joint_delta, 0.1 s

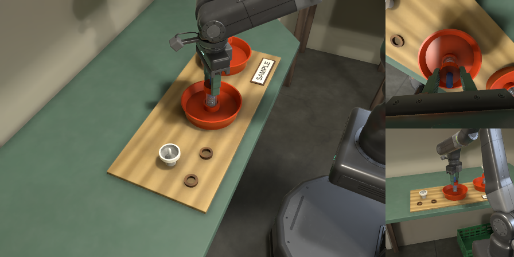R joints -25 30 84 0 66 159, 522 149 106, -1 0 -100, 72 -70 0, 39. Torso joints 350. Camera 234 781 721, 32 -58 -75, -89 -46 -2

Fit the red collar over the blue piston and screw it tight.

R500500502500498607492
